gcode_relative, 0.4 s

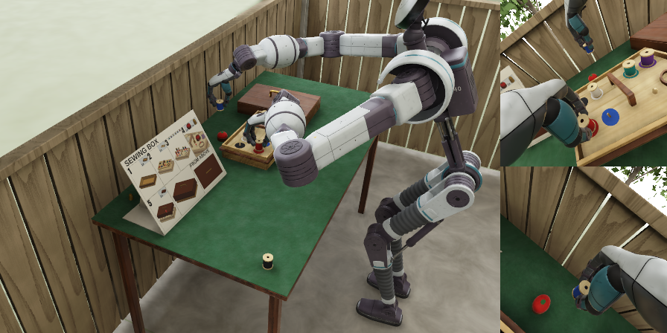R 899 57 154, 0 -1 -100, 98 17 -1, 24, tips 21 33 153, 30 80 155, 6 75 154. L 631 193 99, 1 -1 -100, -100 0 -1, 23, tips 21 -36 153, 30 -81 155, 6 -77 154. Base. Camera -83 1699 1158, 37 -73 -58, -89 -45 1

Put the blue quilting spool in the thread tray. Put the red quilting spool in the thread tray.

T1 G91 G1 X0.0 Y0.0 Z0.0 A0.0 B0.0 C0.0 S9.4
T2 G91 G1 X0.2 Y0.1 Z-6.8 A0.0 B0.0 C0.0 S8.6
